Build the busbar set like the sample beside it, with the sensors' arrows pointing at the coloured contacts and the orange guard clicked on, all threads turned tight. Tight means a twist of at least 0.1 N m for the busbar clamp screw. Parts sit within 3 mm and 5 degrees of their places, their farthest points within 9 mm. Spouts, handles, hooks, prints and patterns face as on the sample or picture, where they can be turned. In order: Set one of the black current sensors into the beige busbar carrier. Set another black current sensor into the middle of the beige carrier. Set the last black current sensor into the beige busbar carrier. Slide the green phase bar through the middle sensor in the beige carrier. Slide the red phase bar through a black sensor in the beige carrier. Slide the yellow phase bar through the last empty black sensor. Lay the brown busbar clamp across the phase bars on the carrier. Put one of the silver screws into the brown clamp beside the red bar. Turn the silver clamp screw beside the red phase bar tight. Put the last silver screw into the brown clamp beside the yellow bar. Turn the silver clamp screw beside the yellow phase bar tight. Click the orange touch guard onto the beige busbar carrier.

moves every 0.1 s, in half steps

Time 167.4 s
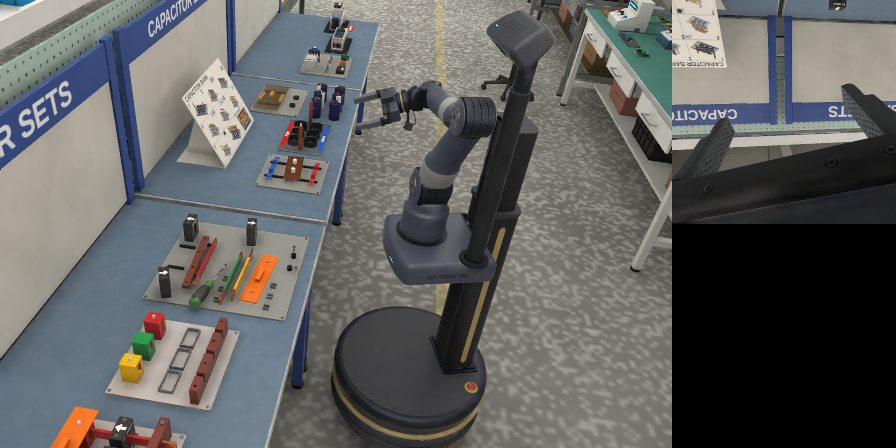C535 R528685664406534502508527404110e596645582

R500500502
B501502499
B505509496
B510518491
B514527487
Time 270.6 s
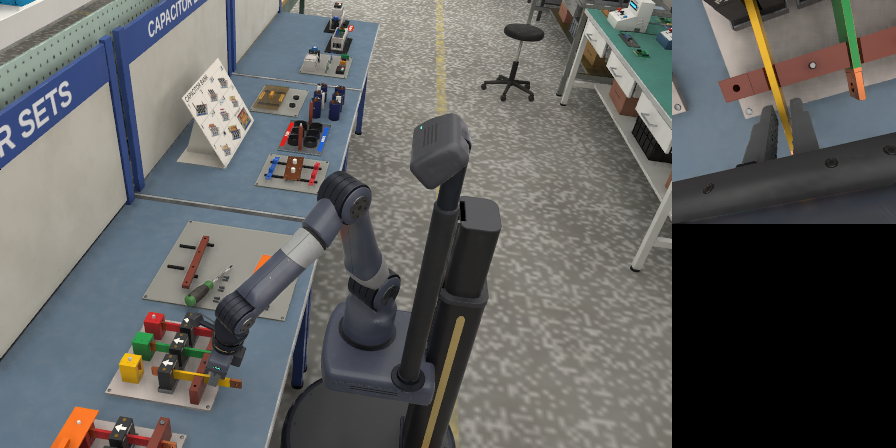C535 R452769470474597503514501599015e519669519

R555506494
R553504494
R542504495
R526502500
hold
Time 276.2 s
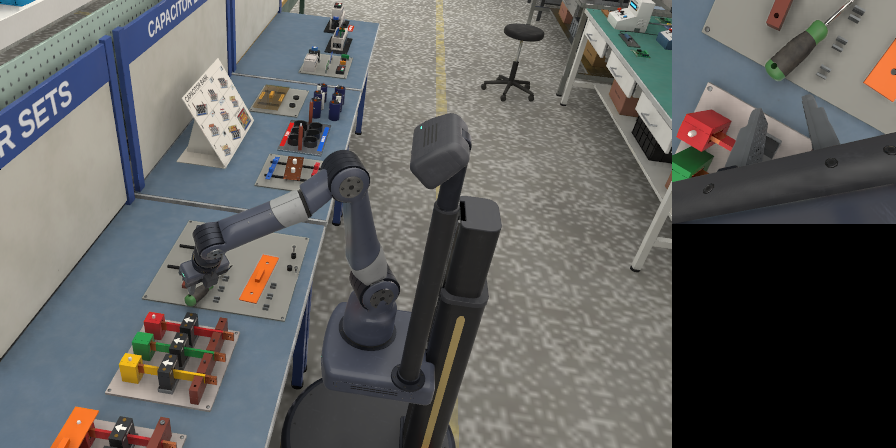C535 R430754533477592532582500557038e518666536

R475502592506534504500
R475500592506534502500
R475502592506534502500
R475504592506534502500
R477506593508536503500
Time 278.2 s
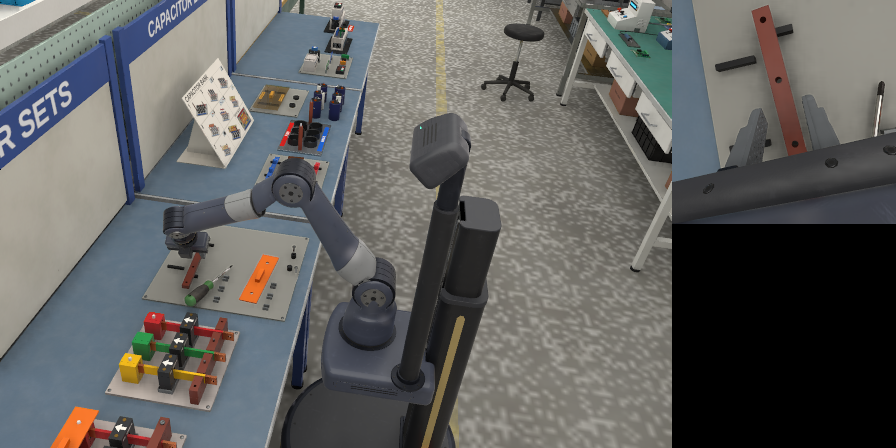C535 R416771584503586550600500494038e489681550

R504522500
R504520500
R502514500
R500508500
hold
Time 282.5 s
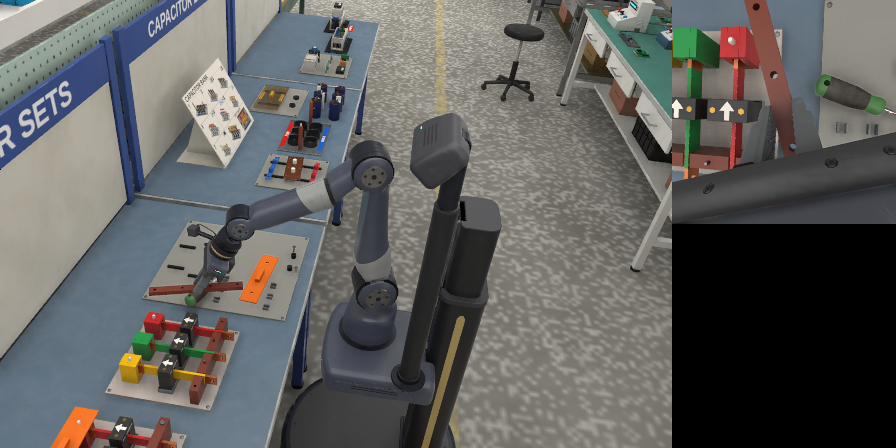C535 R430751527451587490480500598019e533662543

R513494459498464500500
R513494459500462500500
R515494459500462500500
R515496461500462500500
R515496461500462500500
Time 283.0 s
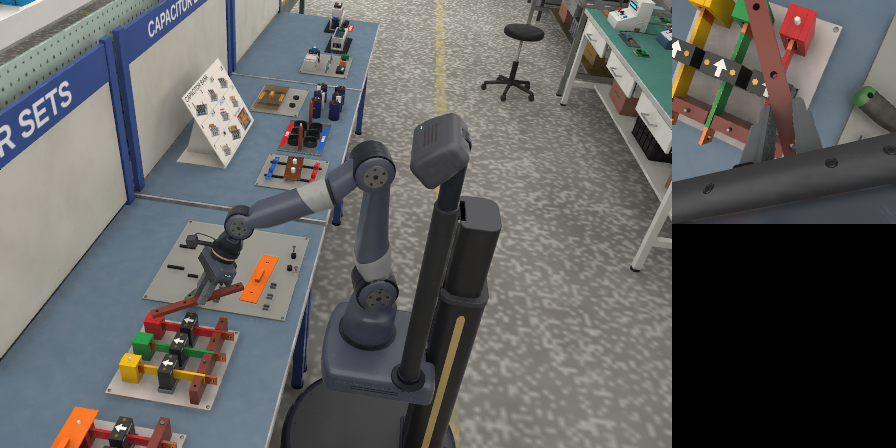C535 R434750516458587474447500585019e533662543

R515498461498462500500
R517498461498462500500
R517498461500462500500
R517498461500464500500
R517500461498462500500
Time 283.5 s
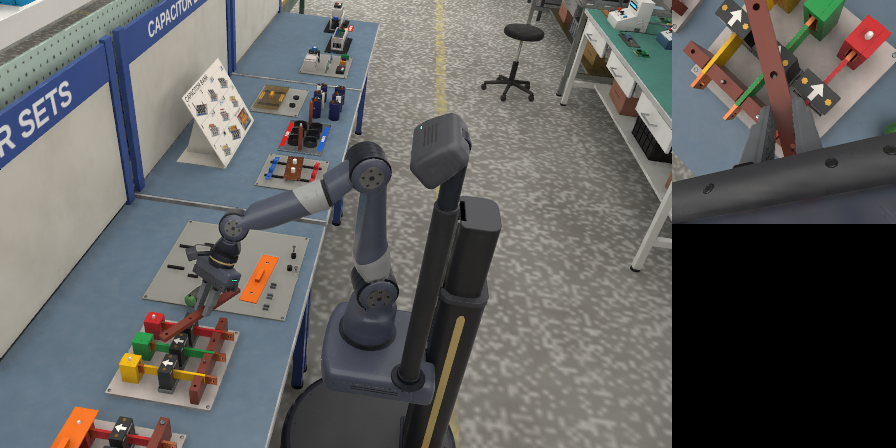C535 R438750505470587461421500561019e531662542

R517502461498462500500
R517502461500464500500
R517504461500462500500
R517508463498462500500
R517514465498464500500
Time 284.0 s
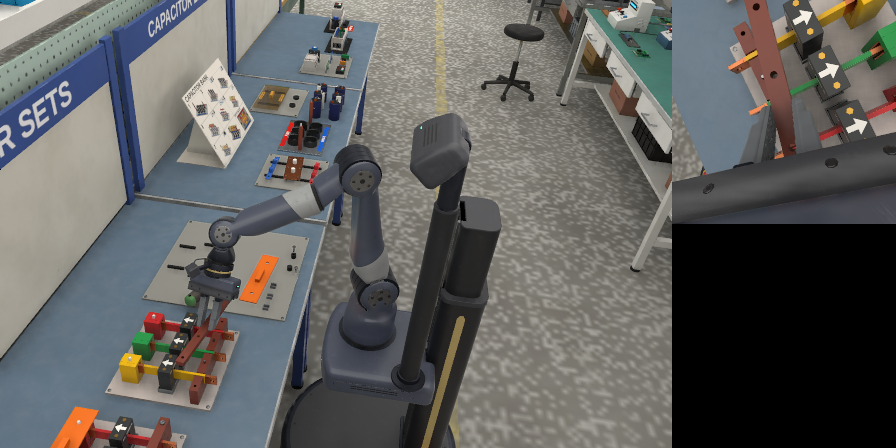C535 R442752494485587452404500529019e525663540

R516522469500468498500
R514528475500474500500
R507530484500484500500
R504528496
R502516502
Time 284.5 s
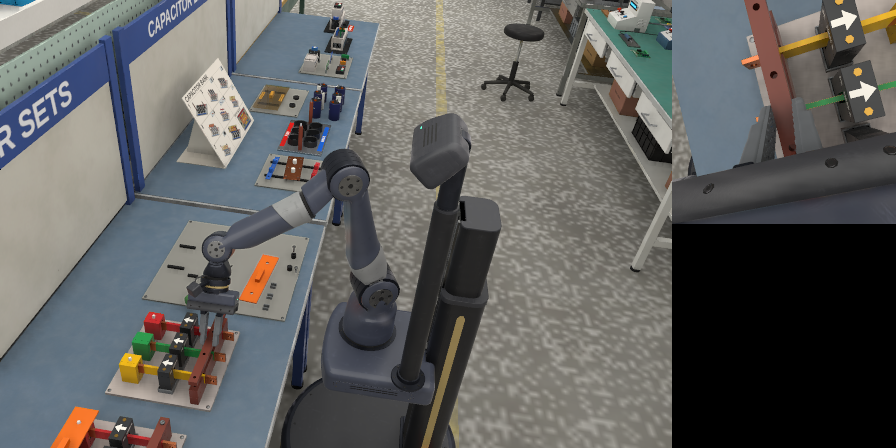C535 R445760489494587451401500513019e518665537

R502506502
hold
hold
R500502504498500502500
R500506506
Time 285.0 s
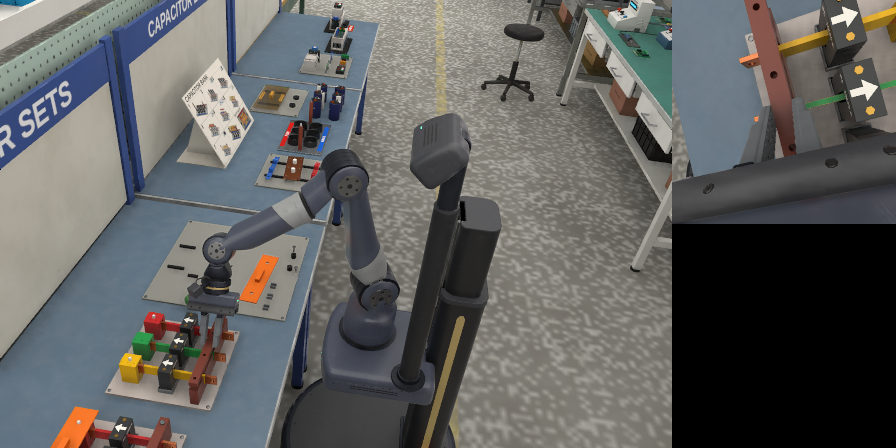C535 R444761489493586450401500513019e518666537

R500508506
R500508502
R500510500
R502510500
R502510502
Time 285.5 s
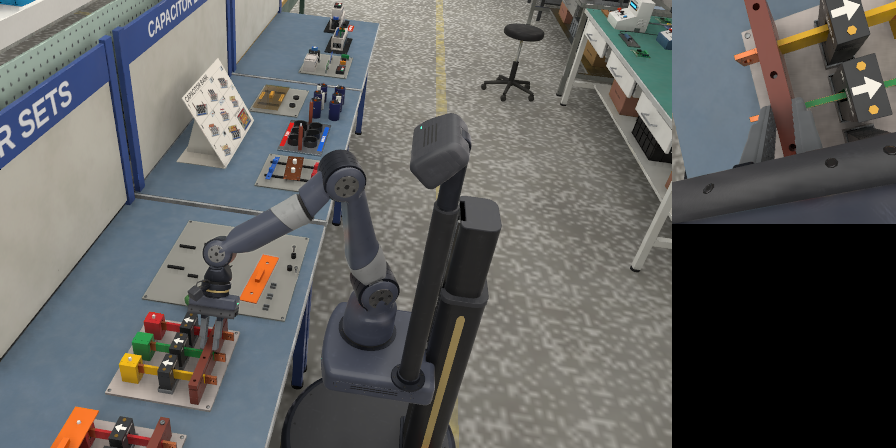C535 R444763489493586449401500513019e516666537

R502510504
R502506504
R502504504
hold
hold
R500498502500500500500
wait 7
R502498502500500500513
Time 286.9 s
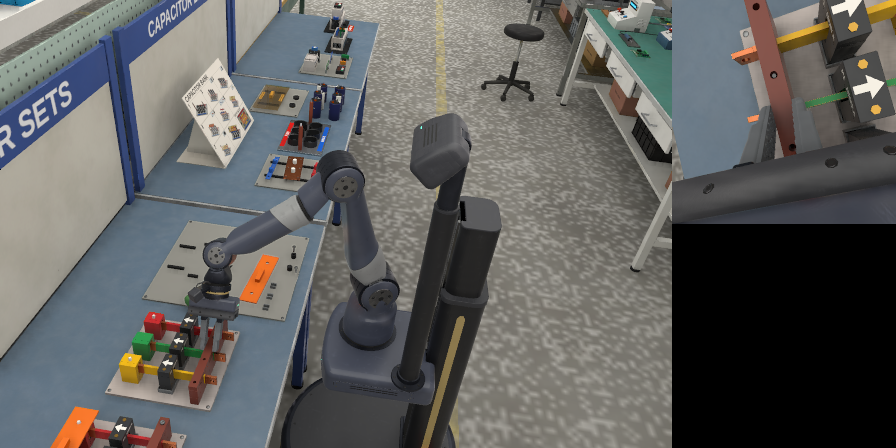C535 R444764489493586449401500513019e516666537

hold
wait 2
R500500500
hold
hold
R502496502
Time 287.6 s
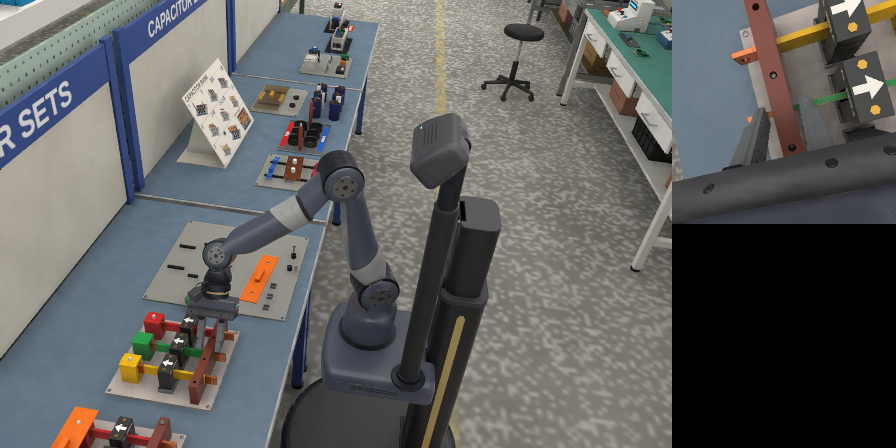C535 R444764489493586450401500513032e515666537

R502482502
R504466506502498500500
R512456527506496500500
R524454550508492499495
R539470575510488499500
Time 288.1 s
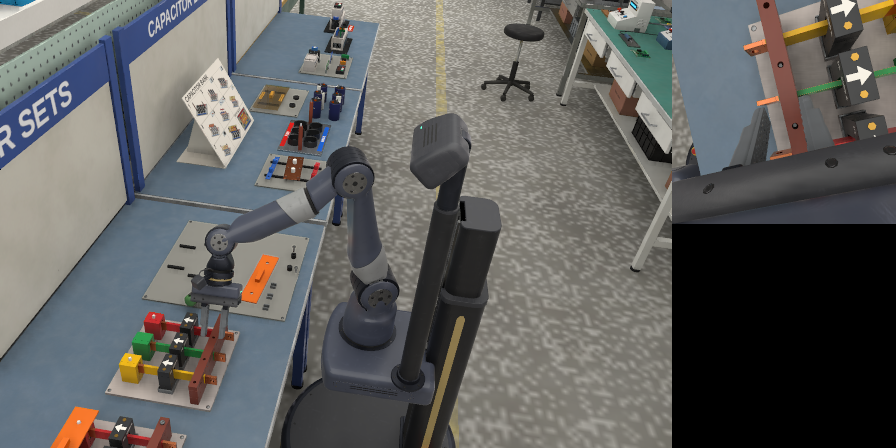C535 R447756495495588453401500510030e522664540

R549490594514484499500
R555502602516484499500
R553510602518484499500
R553514604518482499500
R551516602516482499500
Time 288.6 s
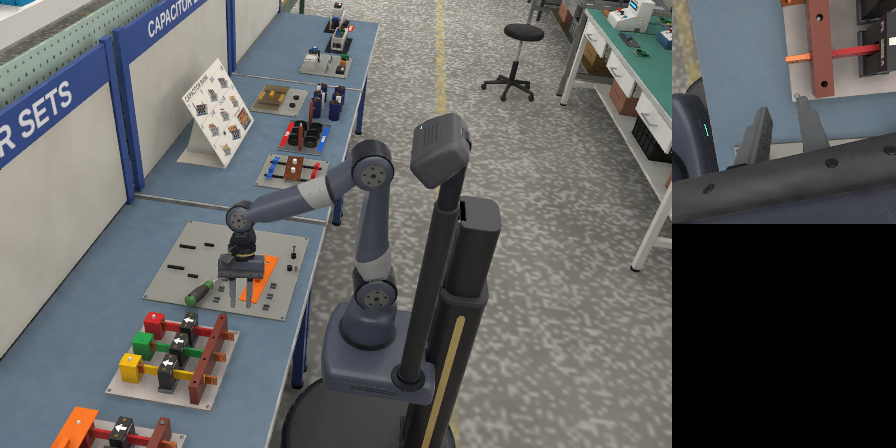C535 R460756522501594466400499495027e534662544

R553516602518482499500
R551518600518484501500
R551520602518484501500
R551520604518482503500
R551518604518482503500
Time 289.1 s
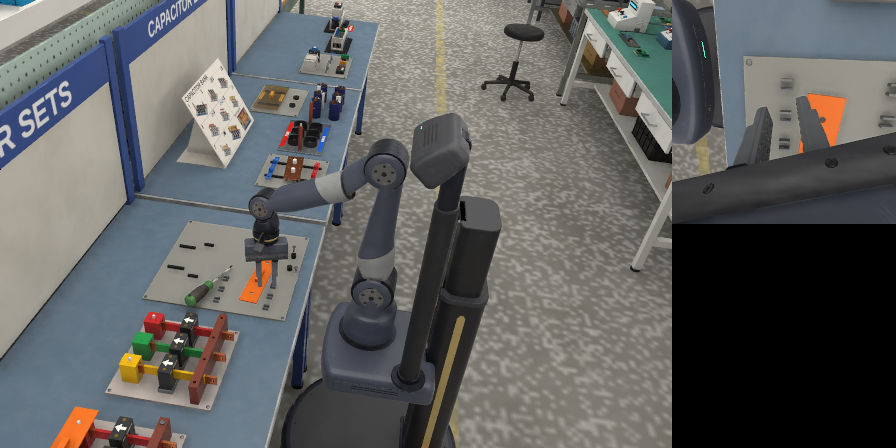C535 R474761550503598481402499479027e543661545

R551518602516484503500
R549518602516484503500
R547518600518482505500
R542518589516484505500
R535518575512488503500
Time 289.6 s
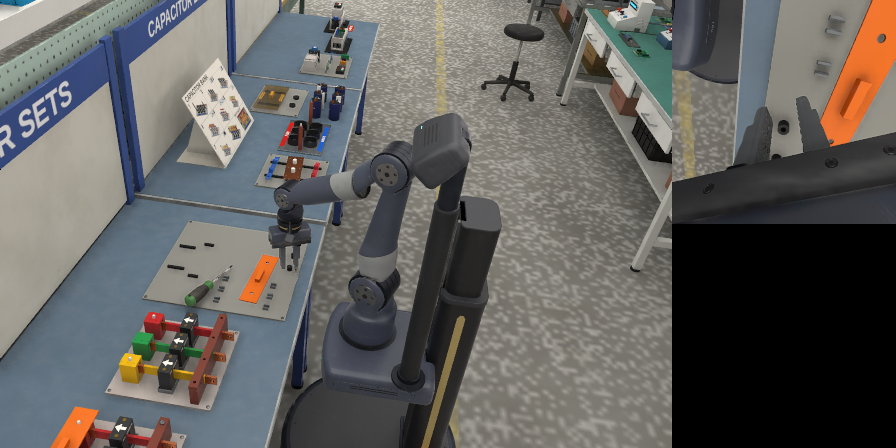C535 R487766576501600496406499465027e547661544

R523520548508492503500
R510522523506496500500
R503514508504498500500
hold
hold
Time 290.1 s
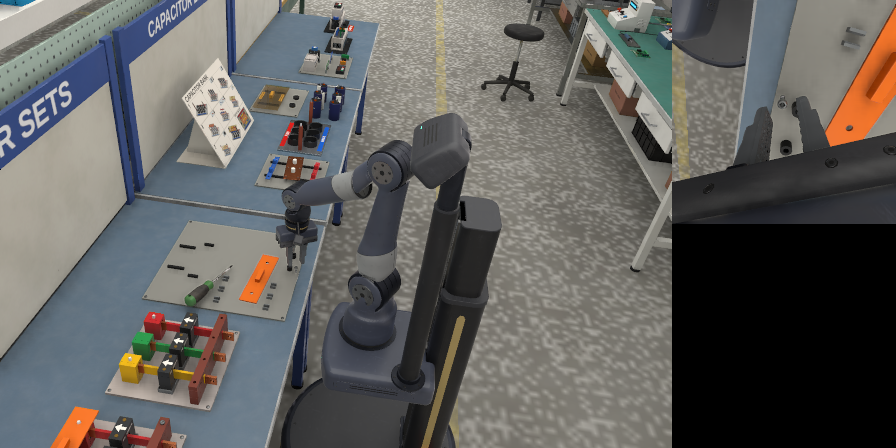C535 R490770583500600500408500461027e546661545

hold
hold
hold
R498502500
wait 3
R502506502500500500491
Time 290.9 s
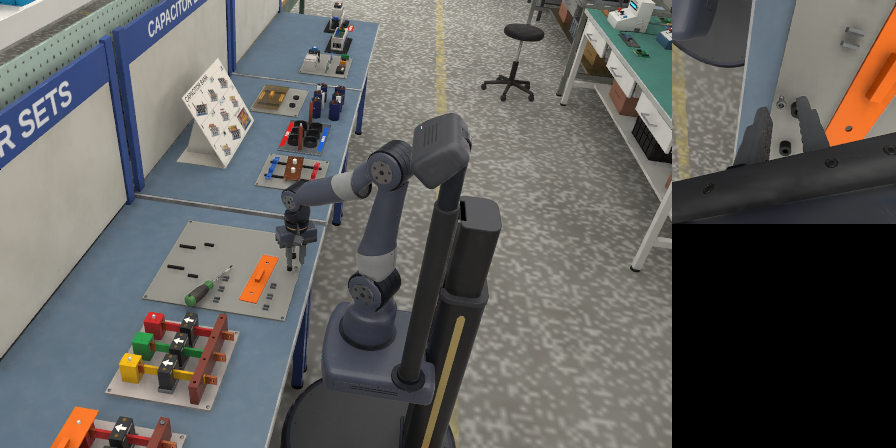C535 R489770583500600500408500461027e545661545

R504512504
R504516504
R502516502
R502514500
R502510500
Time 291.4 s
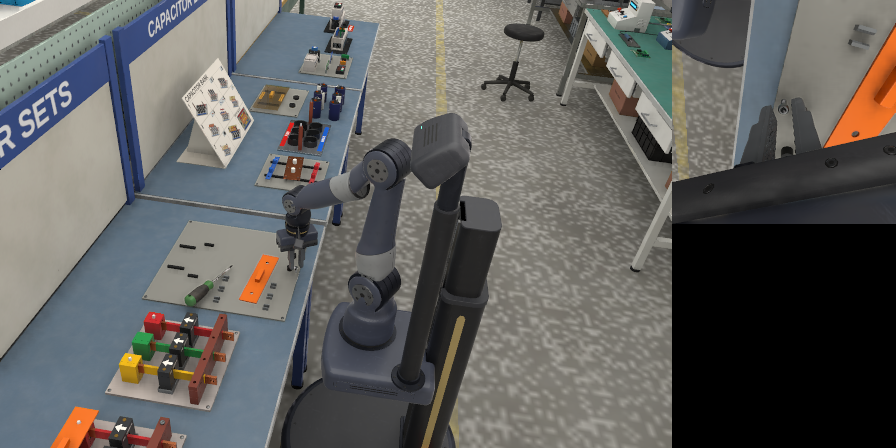C535 R490774583500600500408500461018e543661546

hold
hold
R500500500500500500482
hold
hold
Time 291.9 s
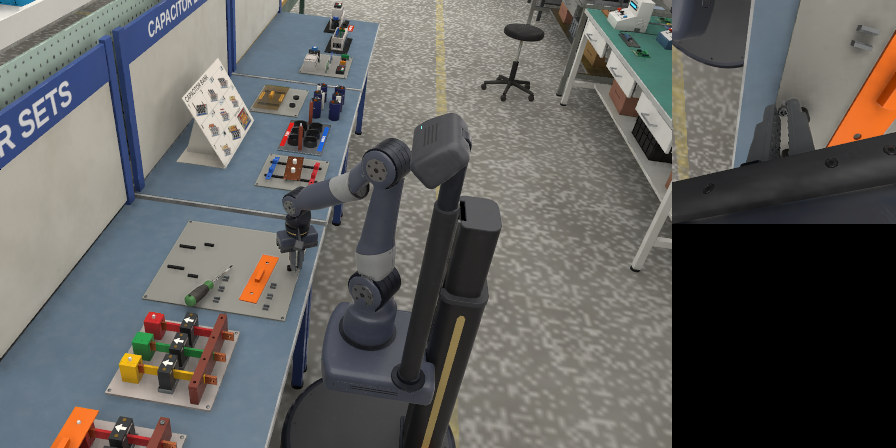C535 R490775583500600500408500461010e542661547

hold
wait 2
R500482500
R496464496500498500500
R485458479500490500500
R473458460500482500500
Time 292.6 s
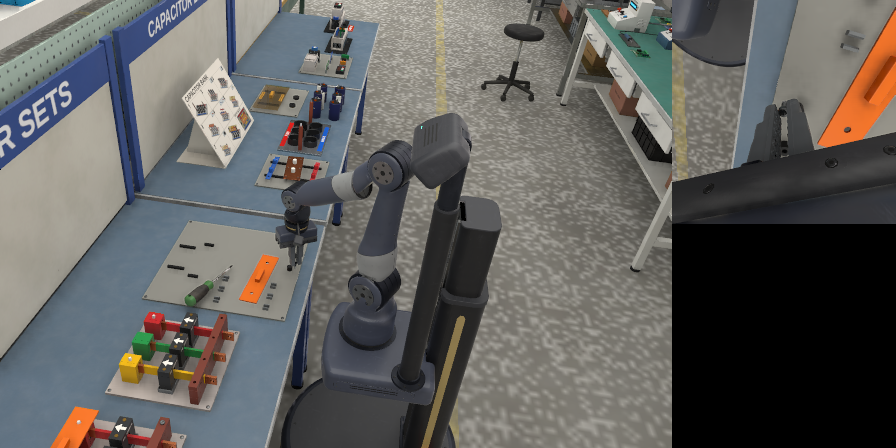C535 R489769581500600501409500459009e546661544

R464464443500474500500
R457470433498470500500
R455478429498468500500
R455480429498468500500
R453482428498468500500
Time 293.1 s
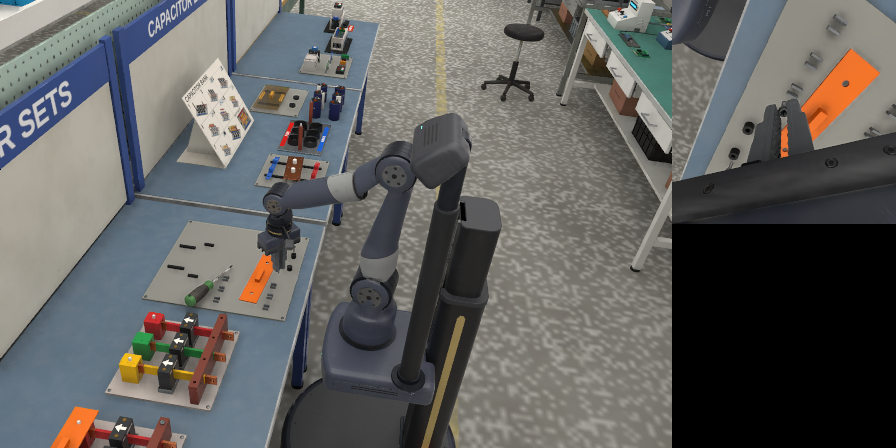C535 R478761563500600501424501435009e549661544

R453484430498468500500
R453486428498468502500
R453486426498468502500
R455486429498468500500
R455488431500468500500
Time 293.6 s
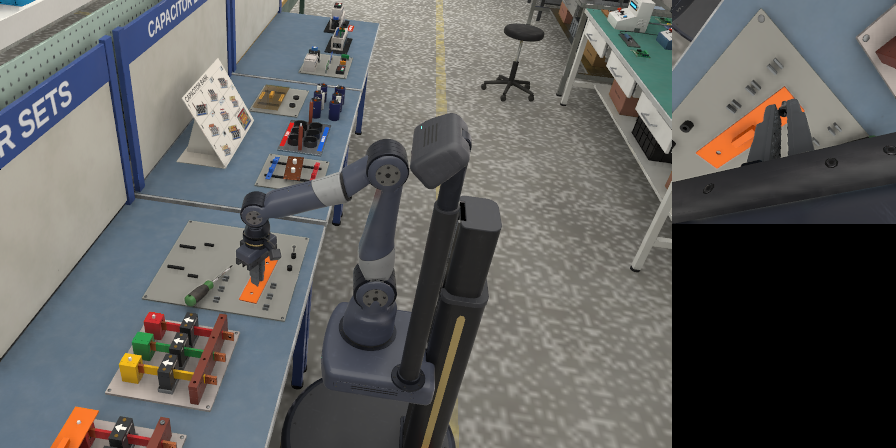C535 R465756543500600500447500415009e541661545

R453488428500466500500
R453490428498466500500
R453492428498468500500
R455494429498470500500
R460498437498472500500
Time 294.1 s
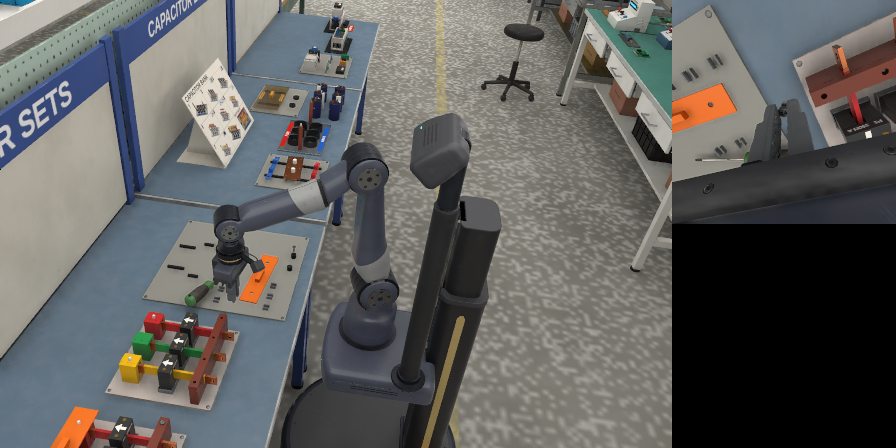C535 R452754523500600500475501403009e528663541

R468502450498476502500
R480512468500486502500
R493518487500494500500
R498512498
hold
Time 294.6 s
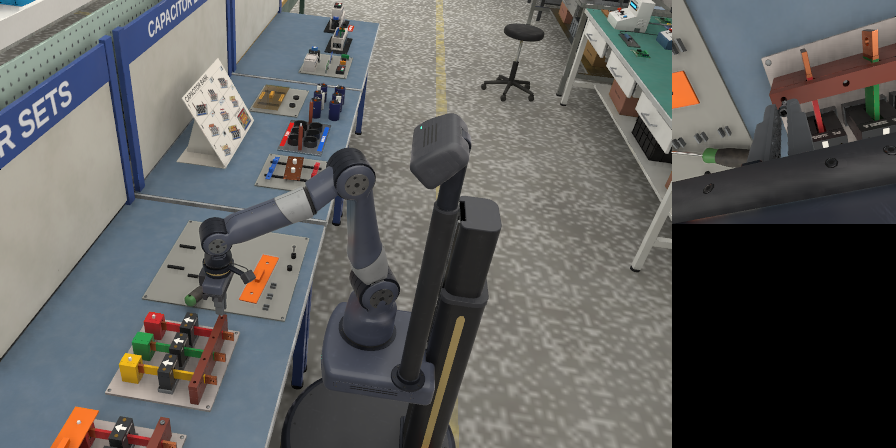C535 R447757515500600500487500401009e521665538

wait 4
R502498502
hold
hold
hold
R502502502
R500504502
R500506502
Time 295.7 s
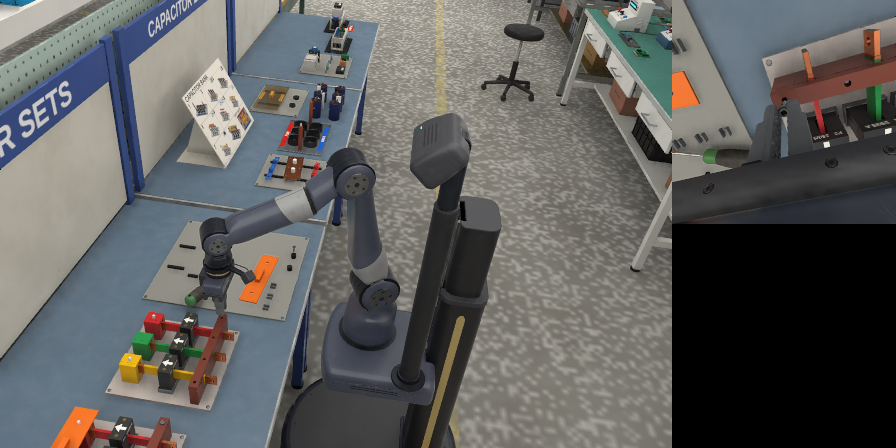C535 R447757515500600500487500401009e521665538

R500508502
R502508502
R500508502
R500508500
R500510500
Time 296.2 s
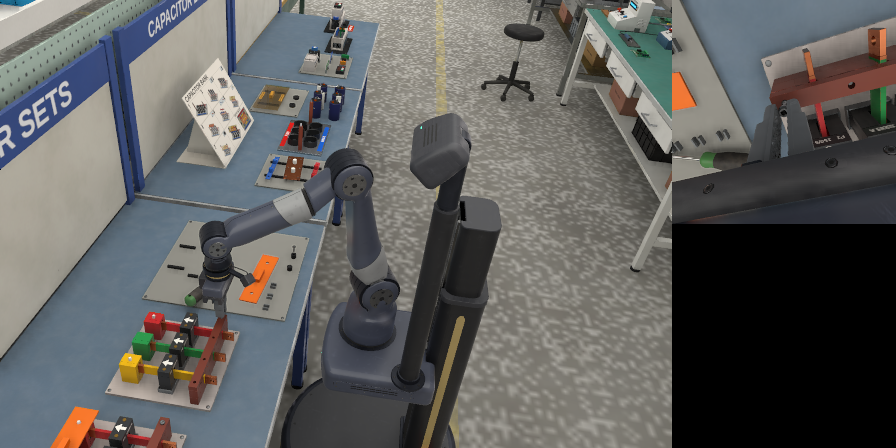C535 R447760515500600500487500401009e520665537

R500508500
R500508500
R500508500
R502508502
R502506502
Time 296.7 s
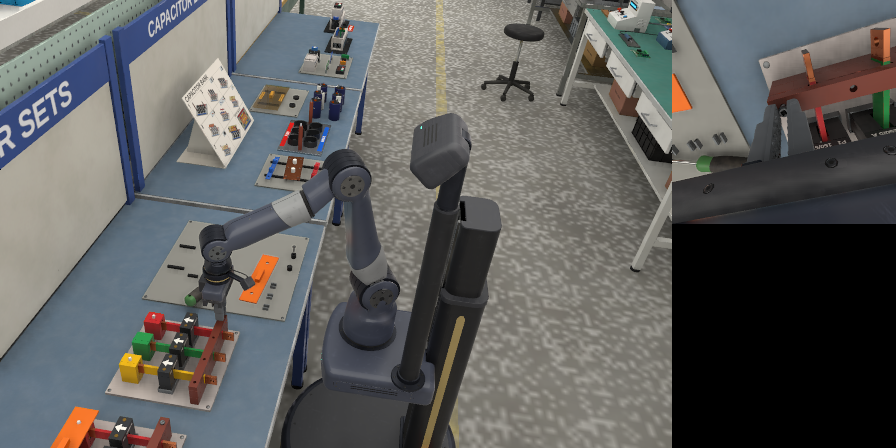C535 R447762515500600500487500401009e519665537

hold
hold
R502504500
R502502500500500500510
R502502500500500500507
hold
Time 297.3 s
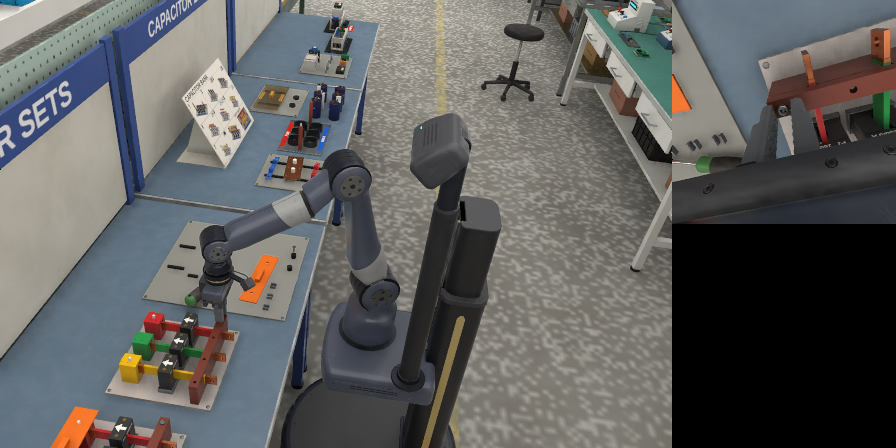C535 R447762515500600500487500401016e519665537

hold
hold
R500502502
R500506502
hold
hold
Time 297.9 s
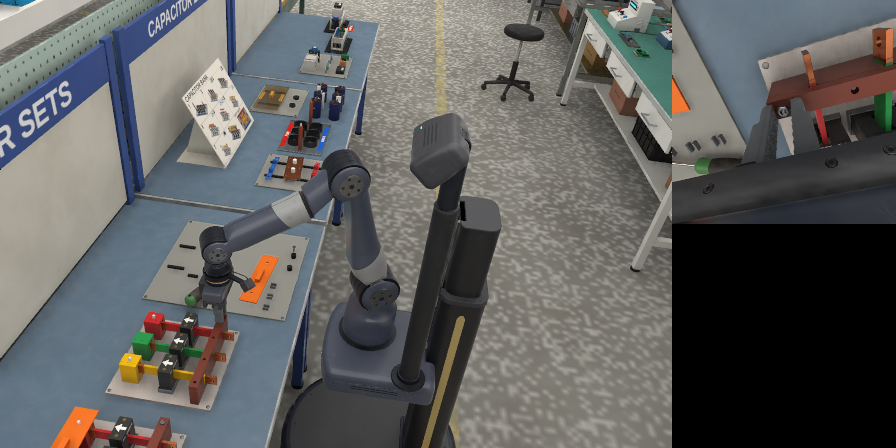C535 R447763515500600500487500401016e519665537

R502500500
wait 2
R504498502500502500500
R506494502500498500500
R504494502498476500500
R502498500498458500483
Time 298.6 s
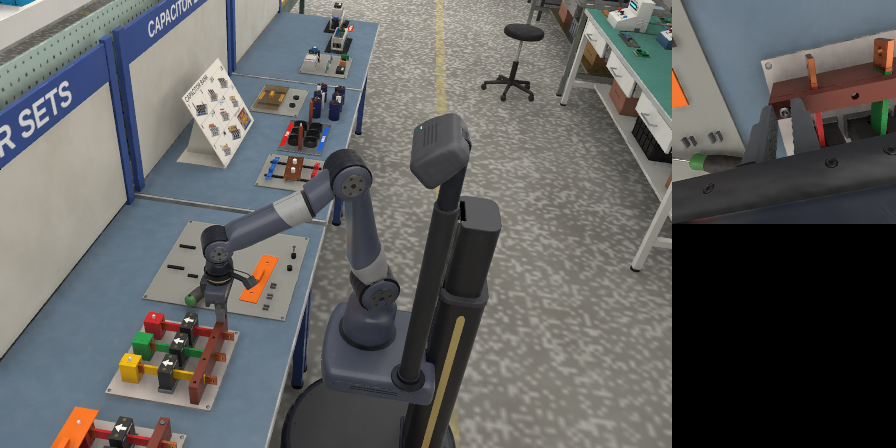C535 R448762515500600500498500400016e519665537

R500498500500472500500
R500498500500502500500
R500498502500550500500
R500498502502590500500
R500498502502608502500
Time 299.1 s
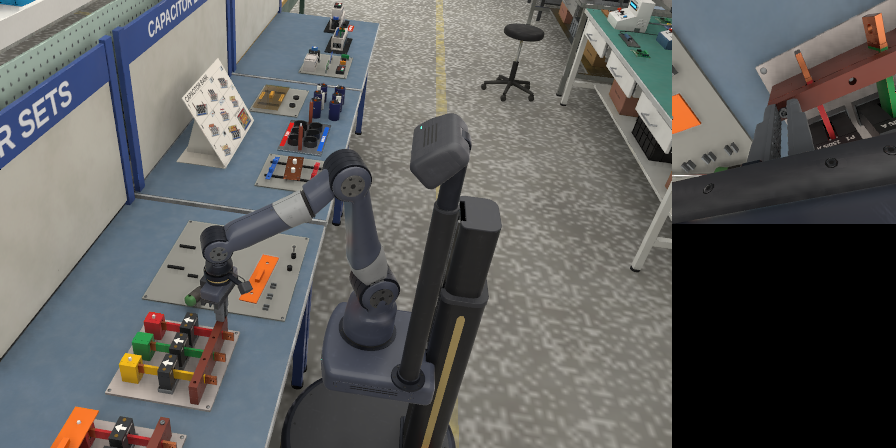C535 R448763515500600500461500408009e519665537

R500498502502610502500
R500498502502608500500
R500498502502610500500
R500498502502610502500
R500498502502610502500
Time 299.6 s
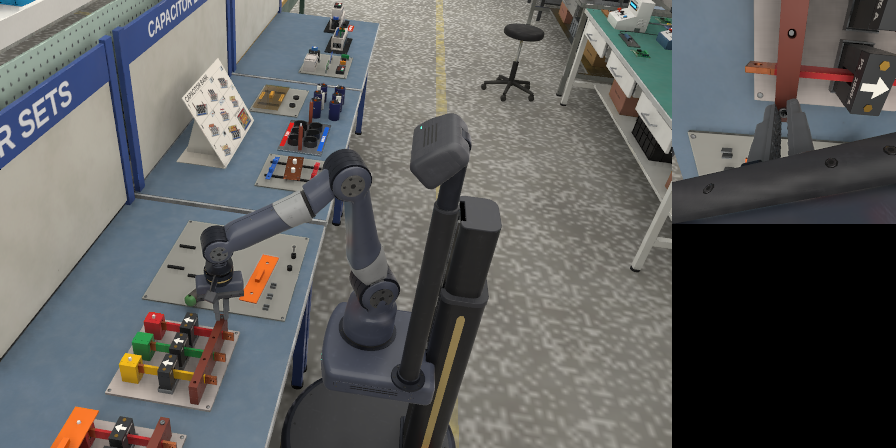C535 R448763515500600500401500486009e519665537

R500498502502612500500
R500498502502612500500
R502498502502610502500
R502498502502608502500
R502498502502610502500
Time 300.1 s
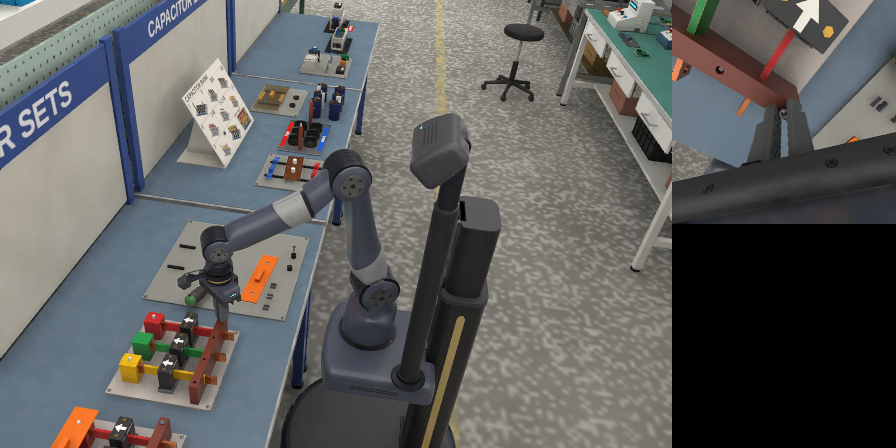C535 R448763515500600500438500578009e519665537

R502498502502610500500
R502498502502612500500
R502498502502610502500
R502498502502608502500
R502498502502610500500
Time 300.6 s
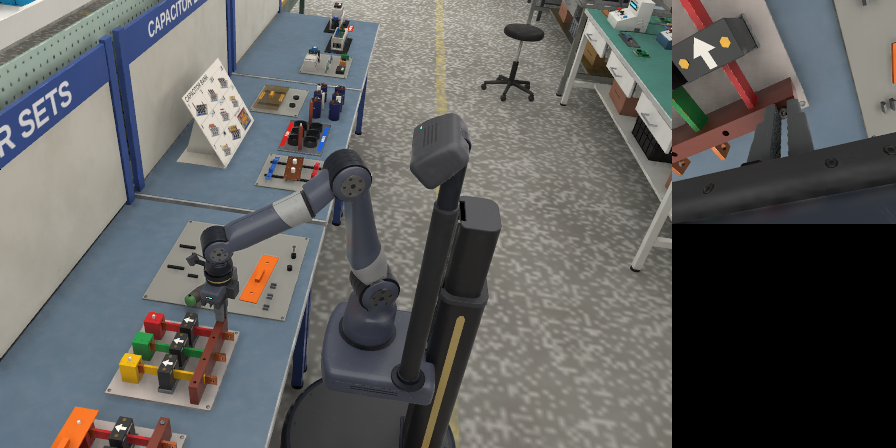C535 R448763515500600500536500593009e519665537

R502498502500610500500
R502498502502610502500
R502498502502612502500
R502498502502610500500
R502498502500610500500
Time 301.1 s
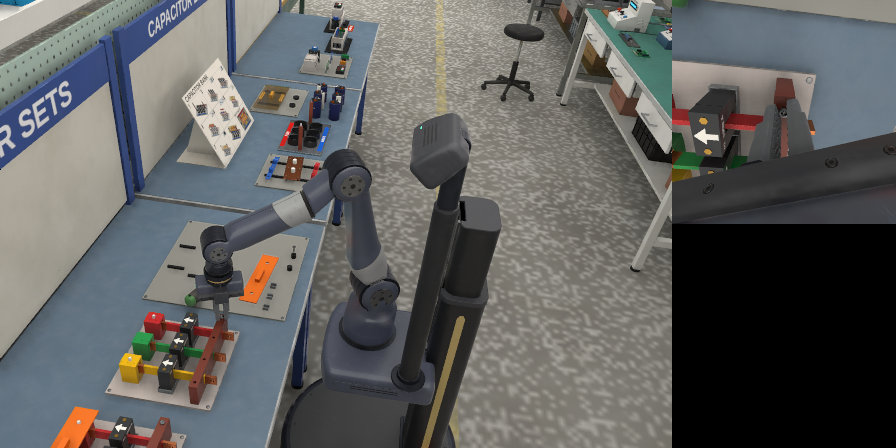C535 R448763515500600500599500515009e519665537

R500498502502612502500
R500496502502610502500
R500496502502610502500
R500496502502610502500
R500496502502602502500
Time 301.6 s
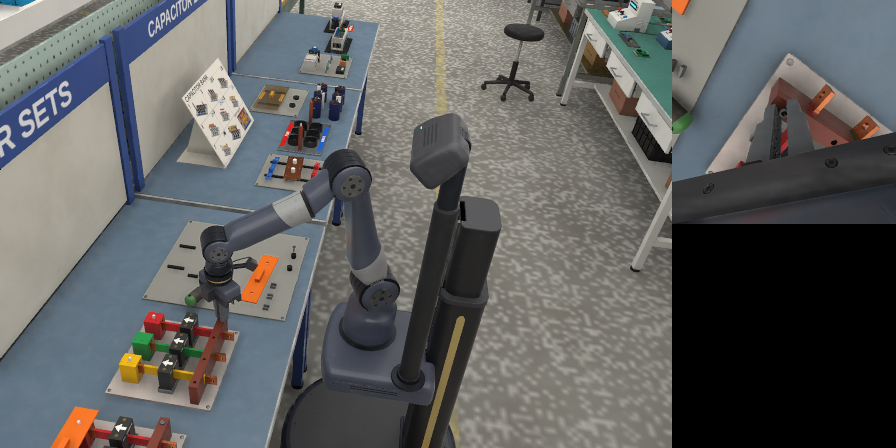C535 R448763515500600500564500423009e519665537

R500496502500562502500
R500496502500522500500
hold
hold
R500498502500500502510
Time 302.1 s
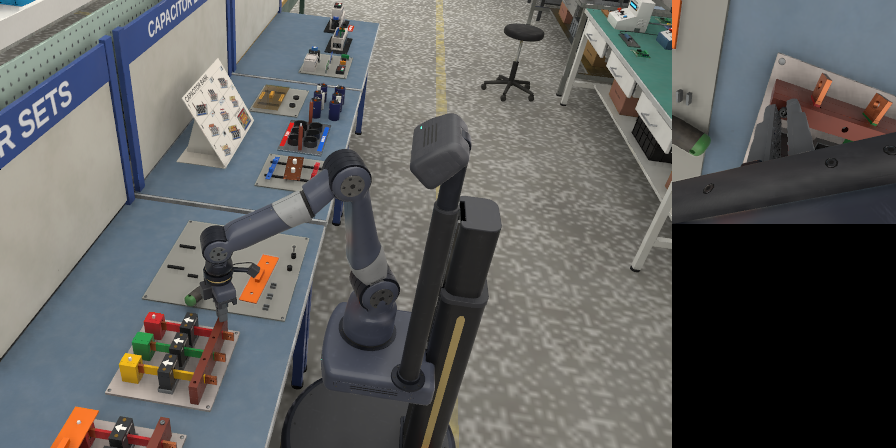C535 R448763515500600500548500412010e519665537

R500498502500494502507
R502498502500458500500
R502500500500418500500
R502500500500400500500
R502500500498396498500
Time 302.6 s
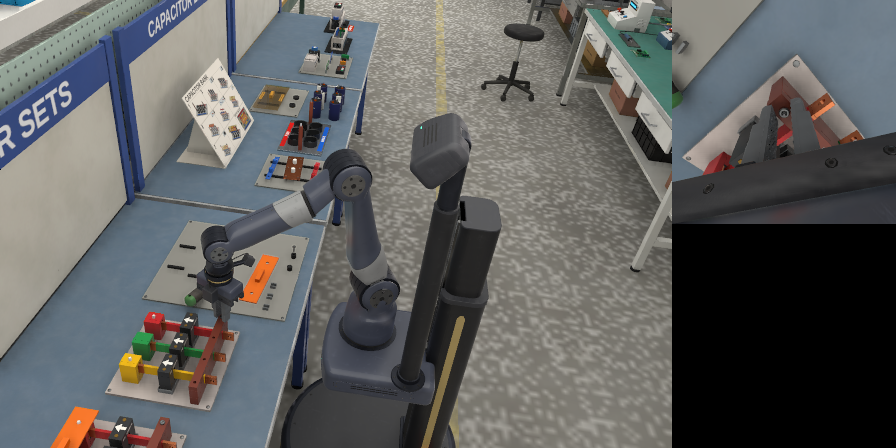C535 R448763515500600500589500455016e519665537

R500498502498396498500
R500498502498396500500
R502500502498396500500
R502500500500396500500
R500500500500398500500
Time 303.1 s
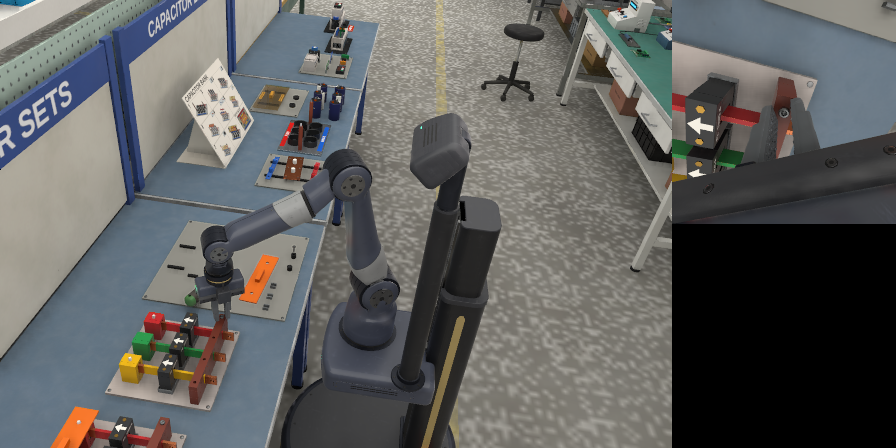C535 R448763515500600500587500550016e519665537

R502498502498398498500
R502498502498398498500
R500498502498396500500
R500500500498396500500
R502500502500396500500
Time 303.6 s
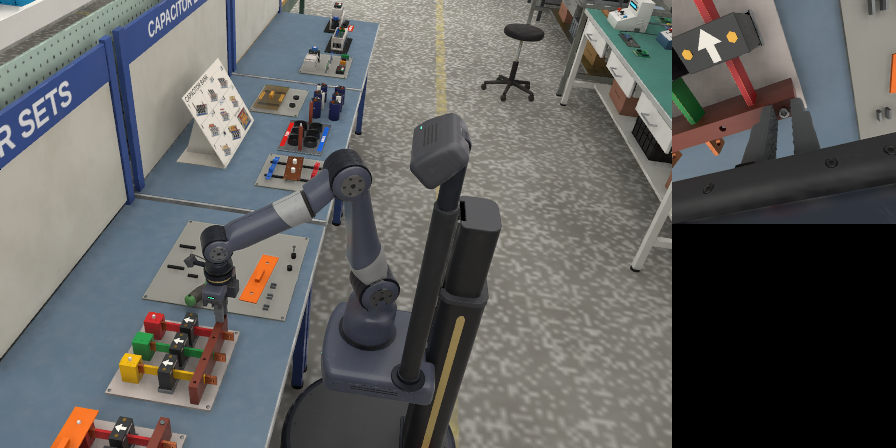C535 R447763515500600500508500600016e519665537

R502500502500396500500
R502498500498394498500
R500498500498398498500
R500498502498398500500
R502500502498396500500
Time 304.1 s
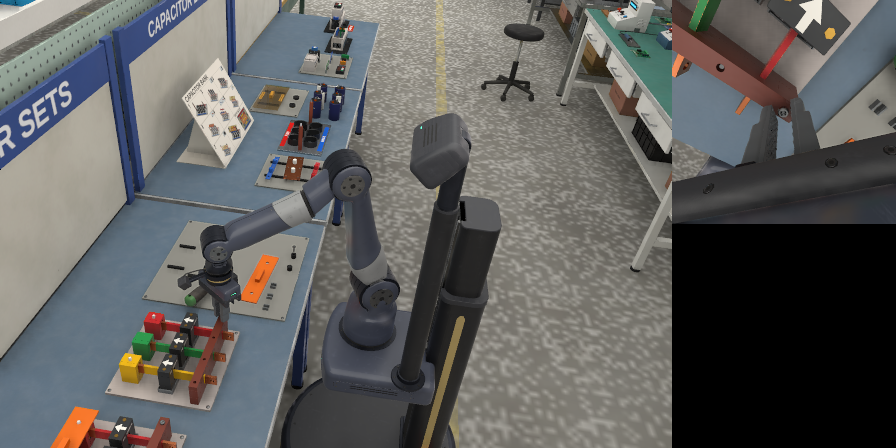C535 R448762515500600500422500562016e519665537

R502500502500396500500
R500500500500398500500
R500498500498396500500
R502498502498396500500
R502498502500398500500
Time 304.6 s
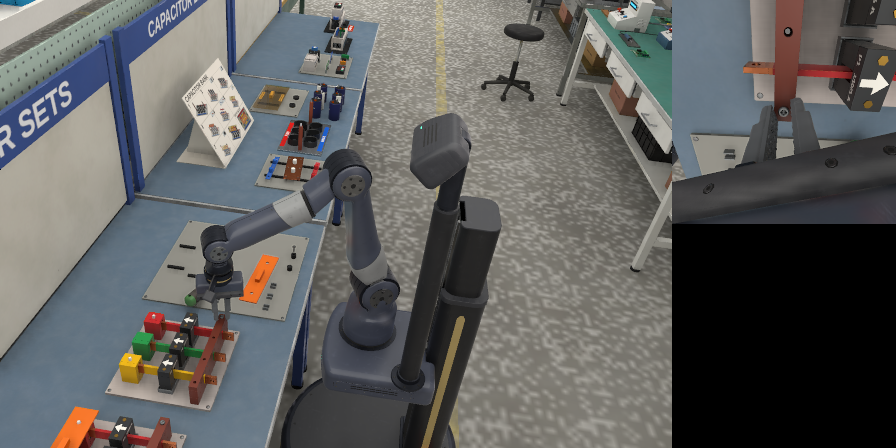C535 R448763515500600500405500470016e519665537

R502500500500396500500
R500500500498396498500
R500498502498396498500
R500498502498398500500
R502500502498396500500
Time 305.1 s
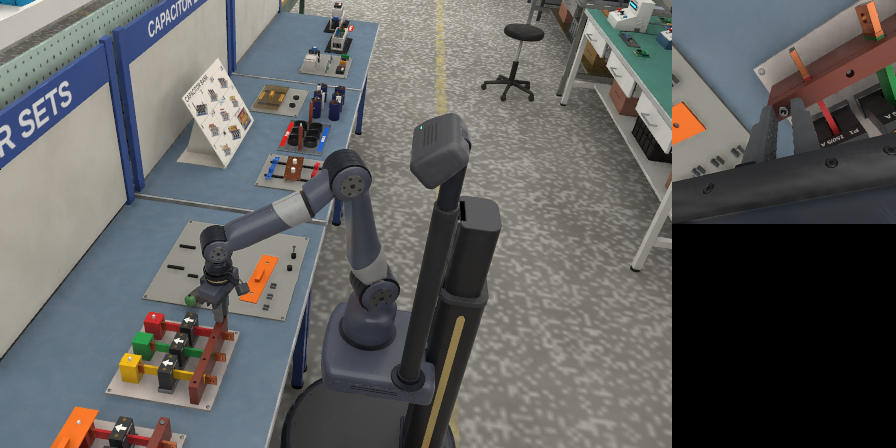C535 R447763515500600500472500404016e519665537

R502500502498404500483
R502498500500444500500
R502498500500492500500
R502498502500548500500
R502498502502590500500
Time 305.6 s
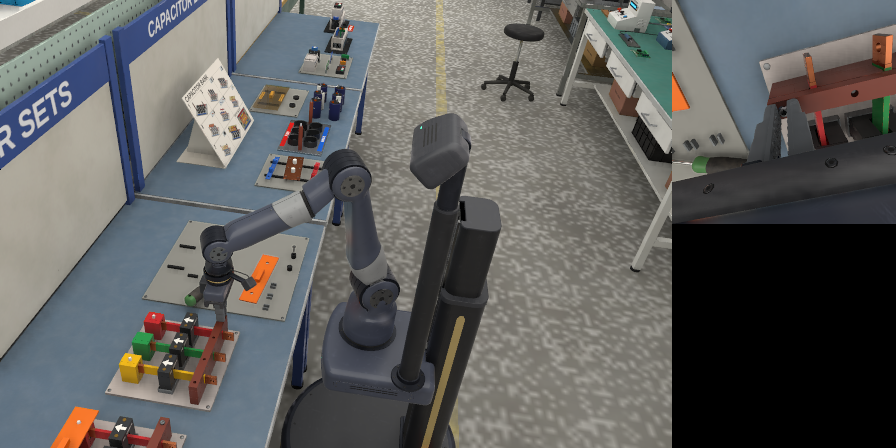C535 R447763515500600500481500402009e519665537

R502498502502608502500
R502498502502610502500
R502498502502610500500
R502498502500608500500
R502498502500610500500
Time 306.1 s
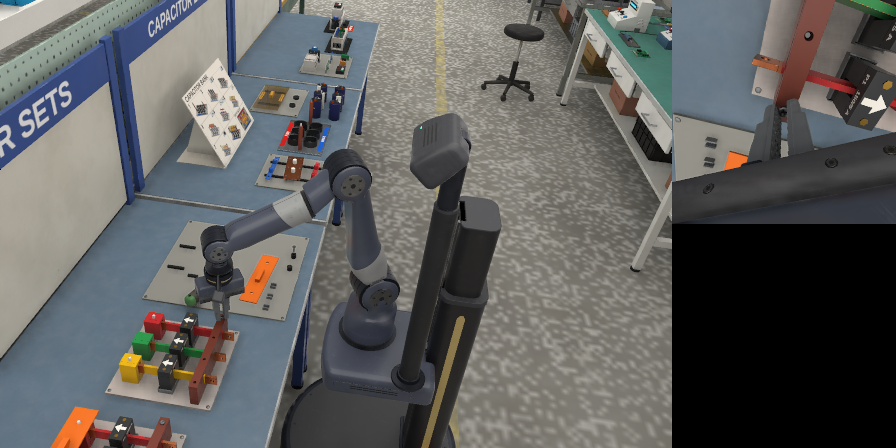C535 R448763515500600500406500466009e519665537

R502498502502610500500
R500498500502610500500
R500498500502610500500
R500498500502610502500
R500498502502612502500
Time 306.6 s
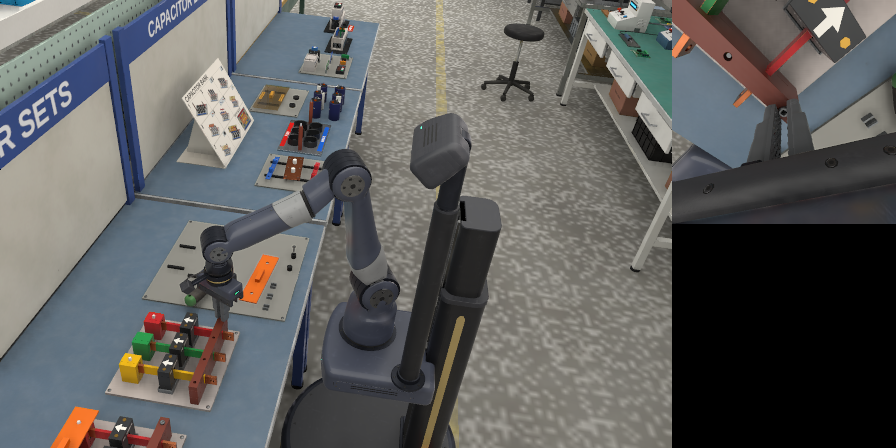C535 R448763515500600500424500564009e519665537

R500498502502610502500
R500498502502610502500
R500498502502608502500
R500498502502608502500
R500498502502612502500
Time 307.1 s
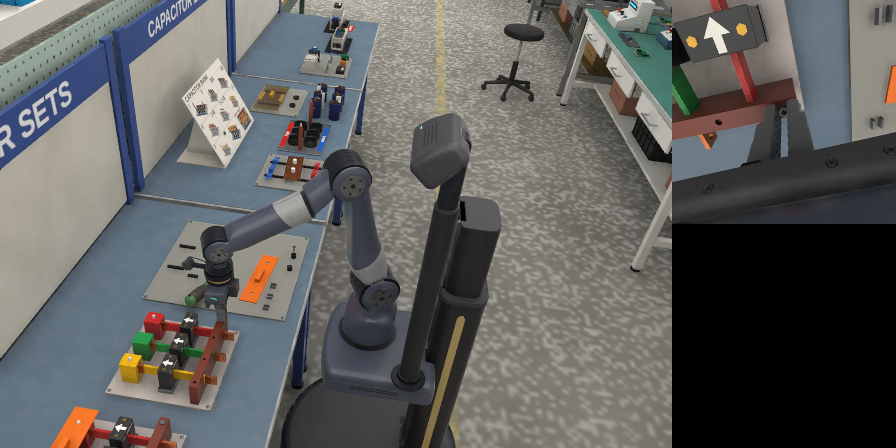C535 R448763515500600500516500599009e519665537

R500498502502610502500
R500498502502612502500
R500498502502610502500
R500498502502610500500
R500498502500612500500
